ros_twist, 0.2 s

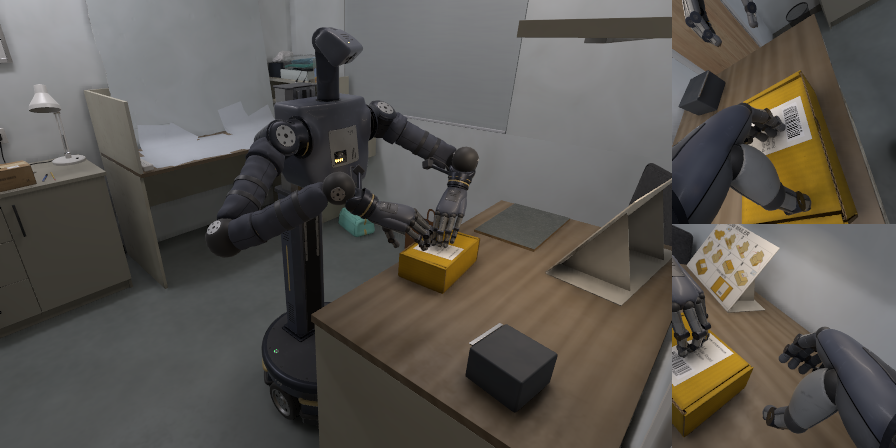R 515 -183 987, 13 39 -91, 85 43 31, 56, tips 15 11 124, 21 83 125, 4 83 126, -12 82 121, -28 84 109. L 471 35 910, -5 2 -100, -30 95 3, 84, tips 15 3 124, 20 -97 125, 4 -96 124, -12 -97 121, -27 -97 106. Base. Camera 1002 -909 1442, -64 63 -43, 70 71 -1

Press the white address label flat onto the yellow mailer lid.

right_twist: {linear: {x: 0.010, y: -0.013, z: 0.004}, angular: {x: 0.05, y: 0.01, z: 0.03}}
right_gripper: {position: 0.056}
right_thumb: {thumb_x: 0.000, thumb_y: 0.000, thumb_z: 0.000}
right_index: {index_x: 0.000, index_y: 0.000, index_z: 0.000}
right_middle: {middle_x: 0.000, middle_y: 0.000, middle_z: 0.000}
right_ring: {ring_x: 0.000, ring_y: 0.000, ring_z: 0.000}
right_little: {little_x: 0.000, little_y: 0.000, little_z: 0.000}
left_twist: {linear: {x: 0.004, y: 0.003, z: 0.056}, angular: {x: 0.00, y: 0.00, z: 0.00}}
left_gripper: {position: 0.085}
left_thumb: {thumb_x: 0.000, thumb_y: 0.000, thumb_z: 0.000}
left_index: {index_x: 0.000, index_y: 0.000, index_z: 0.000}
left_middle: {middle_x: 0.000, middle_y: 0.000, middle_z: 0.000}
left_ring: {ring_x: 0.000, ring_y: 0.000, ring_z: 0.000}
left_little: {little_x: 0.000, little_y: 0.000, little_z: 0.000}
cmd_vel: {linear: {x: 0.000, y: 0.000}, angular: {z: 0.00}}
